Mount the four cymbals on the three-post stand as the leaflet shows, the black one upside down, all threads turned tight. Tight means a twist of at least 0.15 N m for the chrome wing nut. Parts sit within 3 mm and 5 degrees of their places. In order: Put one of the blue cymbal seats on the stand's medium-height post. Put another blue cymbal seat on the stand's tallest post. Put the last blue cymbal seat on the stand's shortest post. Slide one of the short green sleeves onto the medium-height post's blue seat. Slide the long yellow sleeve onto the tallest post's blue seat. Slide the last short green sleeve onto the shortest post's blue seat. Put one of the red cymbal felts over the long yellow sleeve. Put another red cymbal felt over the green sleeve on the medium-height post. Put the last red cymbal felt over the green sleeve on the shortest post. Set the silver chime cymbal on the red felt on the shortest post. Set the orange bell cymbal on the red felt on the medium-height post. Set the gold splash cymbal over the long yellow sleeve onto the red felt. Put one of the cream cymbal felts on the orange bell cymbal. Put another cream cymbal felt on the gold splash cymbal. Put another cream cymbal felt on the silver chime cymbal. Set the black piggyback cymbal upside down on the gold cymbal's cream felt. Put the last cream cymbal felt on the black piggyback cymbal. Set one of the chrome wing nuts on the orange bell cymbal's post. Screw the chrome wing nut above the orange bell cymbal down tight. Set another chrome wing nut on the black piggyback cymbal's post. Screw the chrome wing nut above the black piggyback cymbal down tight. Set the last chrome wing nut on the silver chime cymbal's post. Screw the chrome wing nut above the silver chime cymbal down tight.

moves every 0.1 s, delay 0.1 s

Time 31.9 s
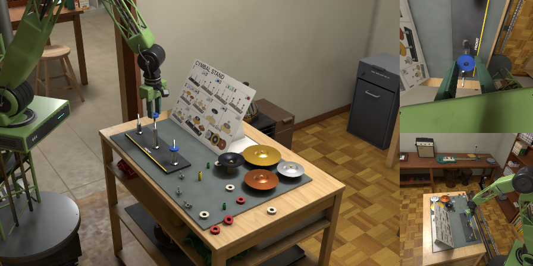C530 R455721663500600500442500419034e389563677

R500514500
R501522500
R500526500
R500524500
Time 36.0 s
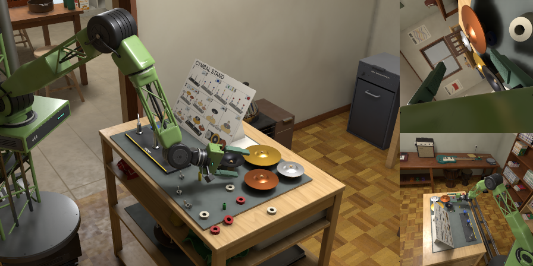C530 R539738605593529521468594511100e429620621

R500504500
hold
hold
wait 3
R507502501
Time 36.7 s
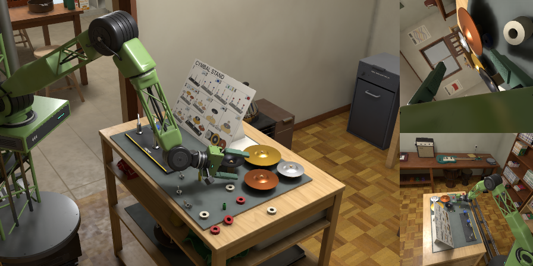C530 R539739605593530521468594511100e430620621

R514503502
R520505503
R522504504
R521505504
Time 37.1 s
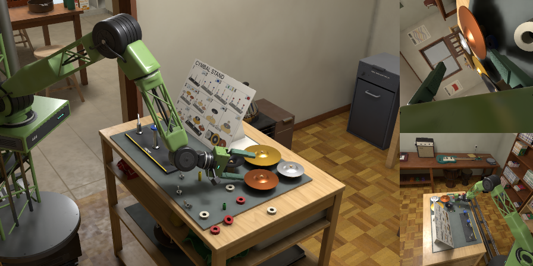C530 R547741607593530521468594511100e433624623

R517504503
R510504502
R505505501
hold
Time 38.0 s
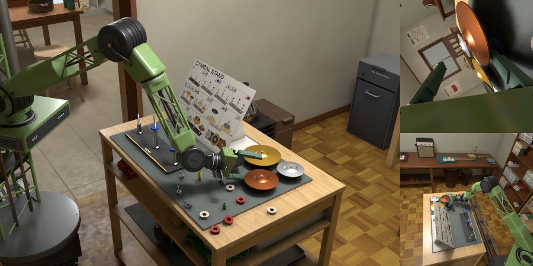C530 R549742608593532521466593510098e434624625

R475505503498500509500
R476505502499500509500
R479505501499500509500
R483505501499500507500
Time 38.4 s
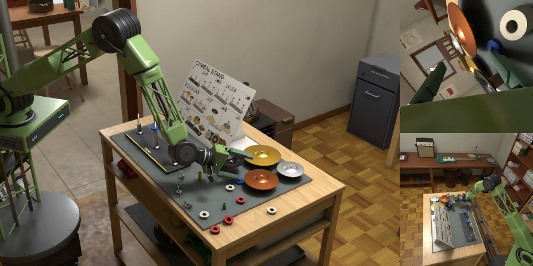C530 R539743609589542520456589508099e430617626

R490504501499500505500
R496503500
R498503500
hold
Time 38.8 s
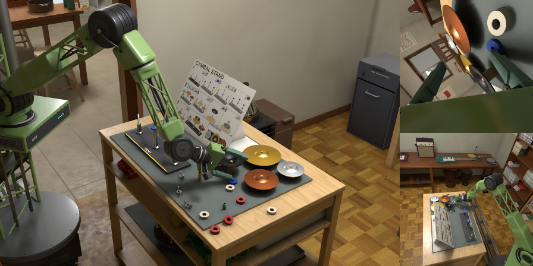C530 R536743610587546519452587507099e429615626

R497503500
R495503500
R493503500
R492503499
R492501499
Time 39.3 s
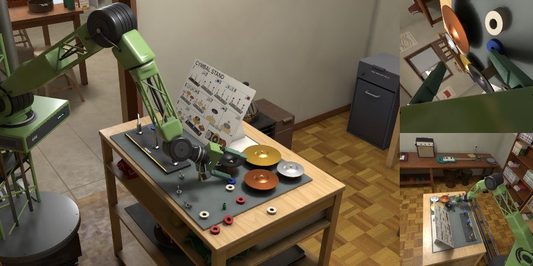C530 R534743609587546519452587507099e428615626

R495492500
R498482501498498501460
R500482503493488499460
R500490504487477498460
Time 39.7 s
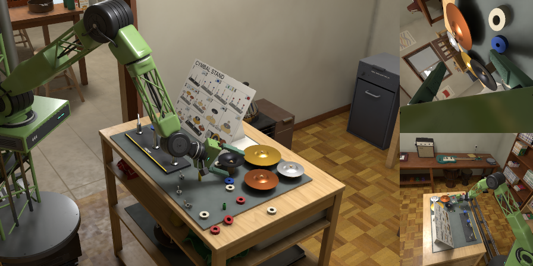C530 R533737610585547524452588499088e425611626

R499498505482471498460
R497500506480468497500
R497503505480466497500
R496505504480465498500
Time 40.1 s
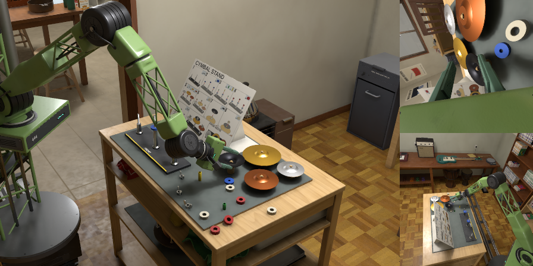C530 R532737612570554546467582454048e425614621

R496505504480465498500
R496505502480465497500
R495507502479465497500
R495507501479465498500
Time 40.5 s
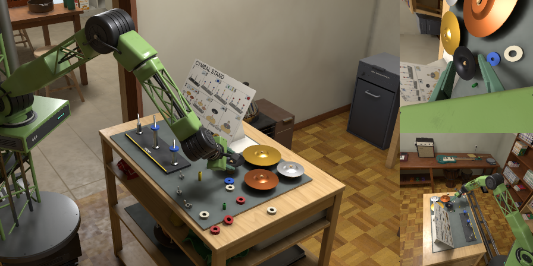C530 R530740613544569558505562422048e428619621

R496507500479465498500
R496507498479465497500
R496506497479465497500
R496506497479466498500
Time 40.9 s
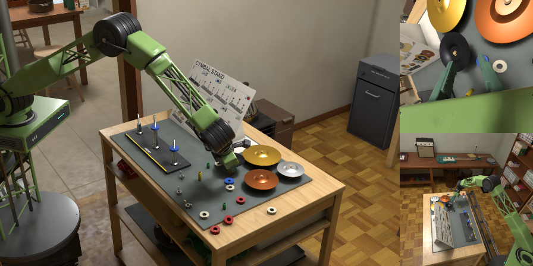C530 R528743613518585550552535422048e434623626

R497507496479466498500
R498506495479465497500
R499508494479465497500
R500509495479466497500
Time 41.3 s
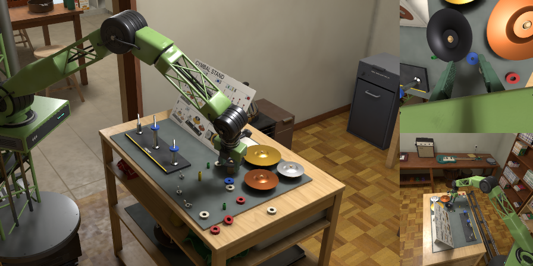C530 R528745610502597525587511453048e438622634

R501511495480468497500
R501512495482471498500
R500516497488482499500
R500520500
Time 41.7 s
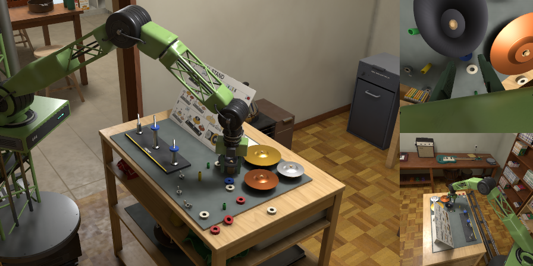C530 R528751608500600501600500490048e440621642

R500515499
R500507500
hold
hold
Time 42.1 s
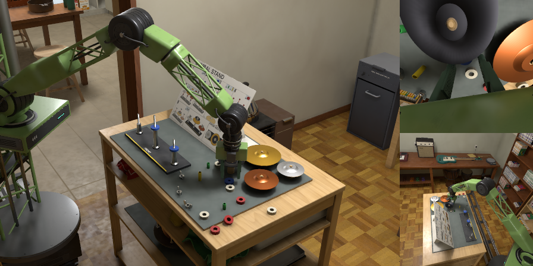C530 R528755608500600500600500490048e441623642

hold
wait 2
R498506500
R497512501
R498514501
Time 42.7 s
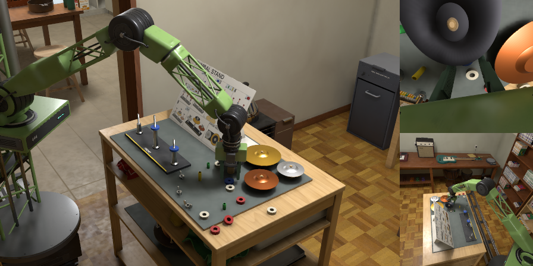C530 R527758608500600500600500490048e442624641

R499511501
R500506500
R500502500
hold
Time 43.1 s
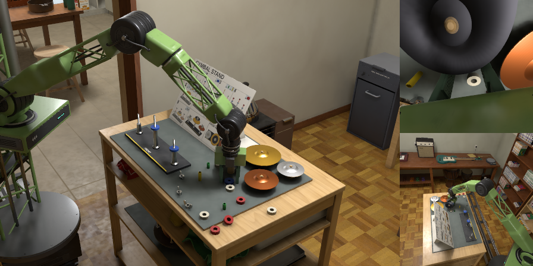C530 R527761608500600500600500490048e443626641

R500500500500500500479
hold
hold
hold
hold
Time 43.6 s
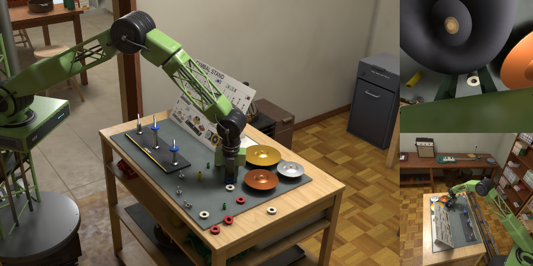C530 R527761608500600500600500490035e443626641

hold
hold
R500500500500500500490
hold
hold
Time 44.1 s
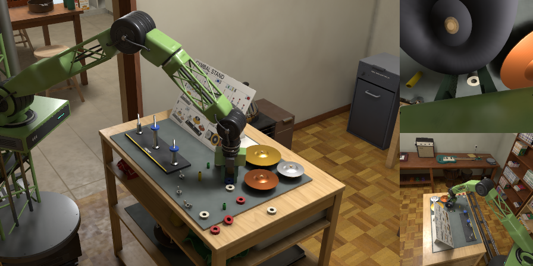C530 R527761608500600500600500490034e443626641

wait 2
R500490497
R499479495
R493465502
R485458513
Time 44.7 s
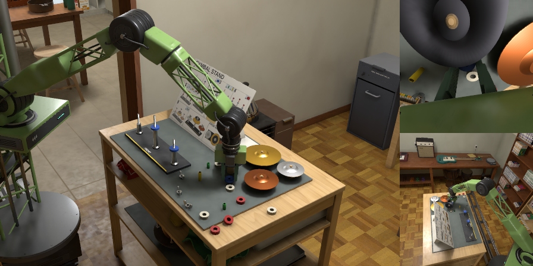C530 R527756607500600500600500490034e441623641

R473460526
R462470535
R457476540
R456477542
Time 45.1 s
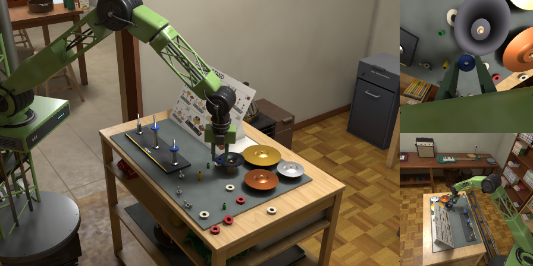C530 R513739619500600499600499490034e427600651

R456478542
R456479541
R456479541
R456478541
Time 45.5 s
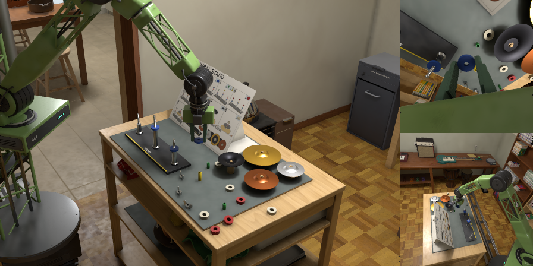C530 R494729637501600499600499490034e413583663

R456478542
R456478542
R456479542
R455481542
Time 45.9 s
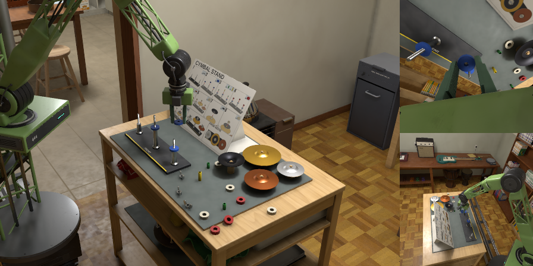C530 R474720656500600499600499490034e397568674

R455491542
R456502542
R457515541
R458524540
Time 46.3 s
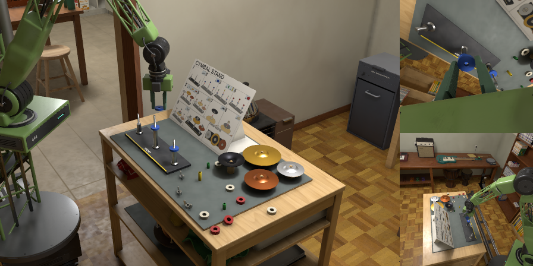C530 R454717674500600499600500490034e386561685

R460527538
R463525534
R473518525
R483512516
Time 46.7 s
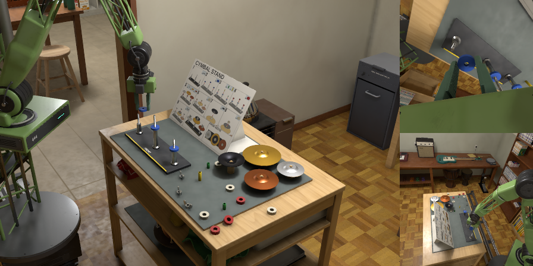C530 R437729689500600499600500490034e387561692

R491506508
hold
R500500500
hold
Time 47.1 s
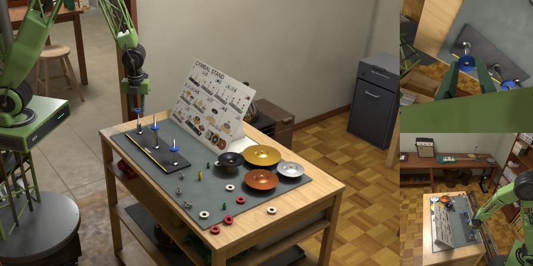C530 R434731693500600500600500490034e388562693

hold
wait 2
R500505501
R500510502
R501512501
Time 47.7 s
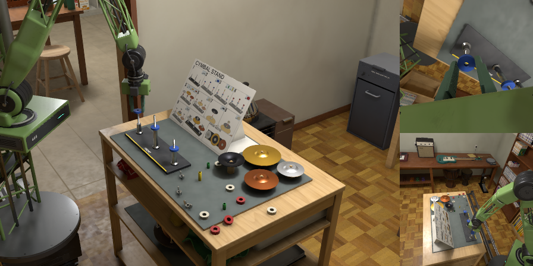C530 R434733693500600500600500490034e390563694

R500509500
R500505500
hold
hold
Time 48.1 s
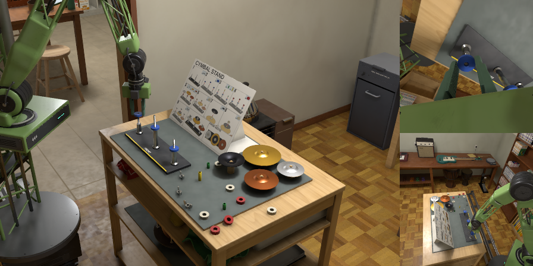C530 R434736693500600500600500490034e392564694

R500509500
R500519500
R501524500
R500521500
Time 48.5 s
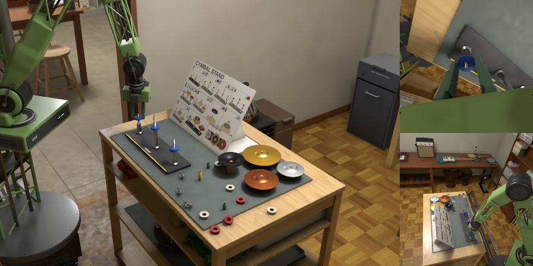C530 R434741693499600500600500490034e397567694

R500514500
R500506500500500500510
R499501500500500500509
hold
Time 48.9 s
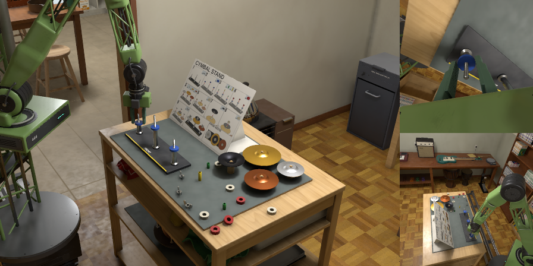C530 R434746693500600500600500490040e403571693

hold
R500499500
hold
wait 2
R500490500
